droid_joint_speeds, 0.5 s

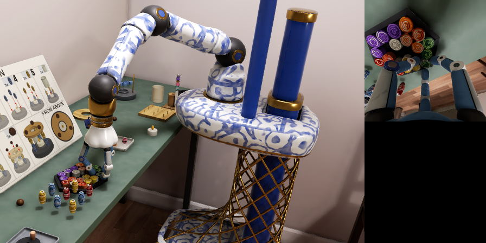R joints -43 66 42 72 -46 57 -112, 288 533 810, 0 2 -100, -91 -42 0, 26, tips 0 -21 146, 18 10 146, -18 10 146. Torso joints 538. Base. Camera -198 1416 1405, 26 -89 -39, -94 -32 10

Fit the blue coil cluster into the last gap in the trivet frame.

[0.03, -0.14, 0.06, 0.01, 0.07, 0.13, -0.03, 0.81, 0.000, -0.002, 0.000, 0.000, 0.000, 0.000, 0.000, 0.000, 0.000, 0.000, 0.000, 0.000, 0.000]
